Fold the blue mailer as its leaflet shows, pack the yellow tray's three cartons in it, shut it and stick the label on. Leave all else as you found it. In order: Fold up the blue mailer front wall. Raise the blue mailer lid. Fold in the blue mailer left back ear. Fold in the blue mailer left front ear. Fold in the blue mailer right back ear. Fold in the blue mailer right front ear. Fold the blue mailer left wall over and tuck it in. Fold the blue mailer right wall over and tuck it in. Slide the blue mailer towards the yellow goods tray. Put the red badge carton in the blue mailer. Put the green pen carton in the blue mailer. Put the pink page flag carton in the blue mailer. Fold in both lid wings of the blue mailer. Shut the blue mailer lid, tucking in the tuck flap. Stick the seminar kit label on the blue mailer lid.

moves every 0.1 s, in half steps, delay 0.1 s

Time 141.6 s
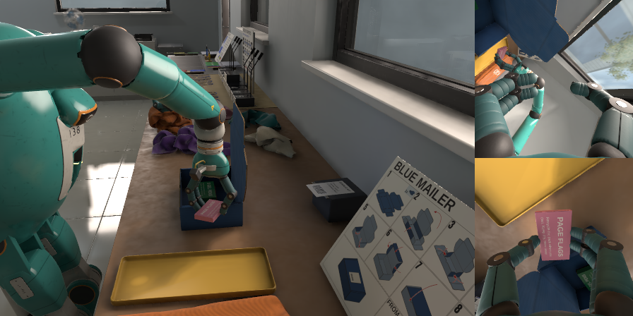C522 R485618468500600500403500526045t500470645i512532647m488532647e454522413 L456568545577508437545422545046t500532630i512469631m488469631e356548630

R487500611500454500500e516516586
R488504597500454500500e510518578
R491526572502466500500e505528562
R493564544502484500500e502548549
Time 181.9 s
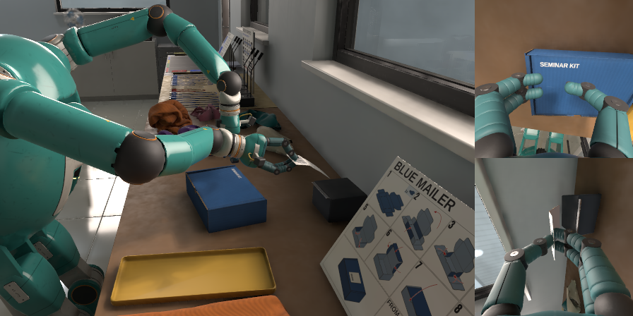C522 R538597493592531522470595492000t500493645i512505645m488505646e457564411 L496614529501600500535500406030t500524629i512477631m488477630e442515561

R500476500e475480509 L500502498500500500500e484508483
R498490500e478488511 L500498498e487506486
R498508498499500504500e485500507 L498500500e490504492
R500514500e493508504 L500500500
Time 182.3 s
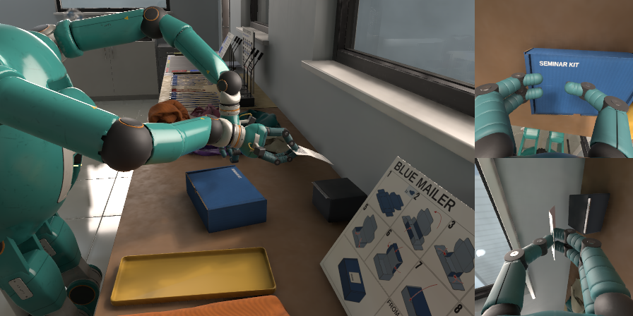C522 R537593493592531522469595493000t500493645i512505645m488505646e451560413 L495614529500600500535500406030t500524629i512477631m488477630e439517557

R500510500
hold
hold
L500498500
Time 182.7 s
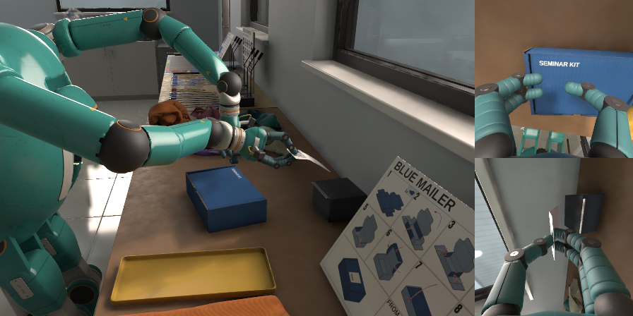C522 R538595492592533522468594492000t500493645i512505645m488505646e450561414 L495615529500600500535500406030t500524629i512477631m488477630e439517557

R481504506500498502500
R436514518499496504500
R397522518497494507500
R388522501498494509500
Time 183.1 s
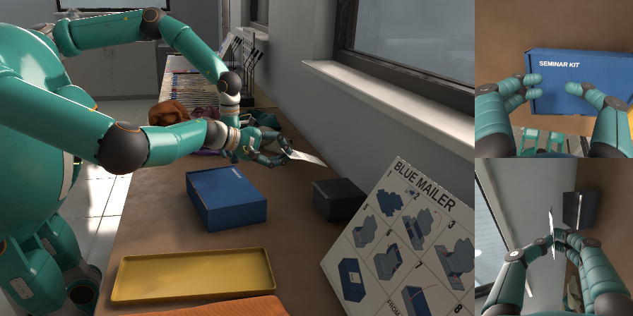C522 R531596494591534523467594492000t500493645i512505645m488505646e450562412 L495615529500600500535500406030t500524629i512477631m488477630e439517557

R390520481498492509500
R385518461498490509500
R388516454498492509500
R405516465497494507500
